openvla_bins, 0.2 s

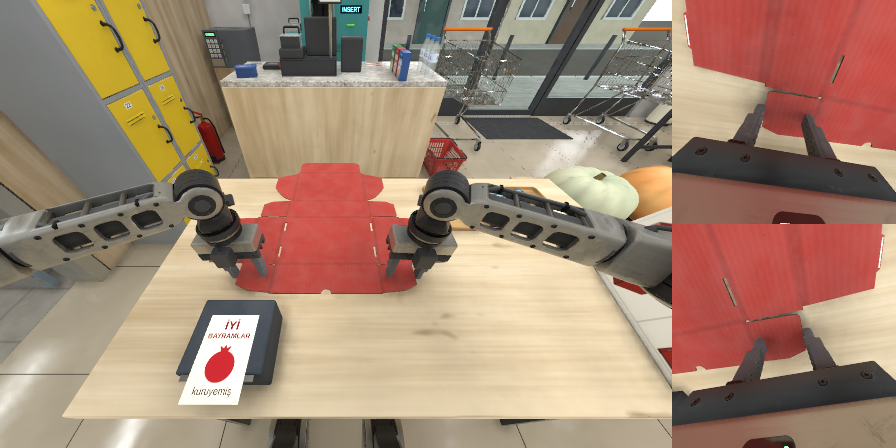R 148 103 486, -8 70 71, 100 6 6, 52. L -190 102 487, 8 70 71, 100 -6 -6, 52. Base. Head 0 45. Camera 439, 0 -71 -71

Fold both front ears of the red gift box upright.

125 120 119 128 125 132 116 132 120 119 128 131 124 117 128 128 128 128 128
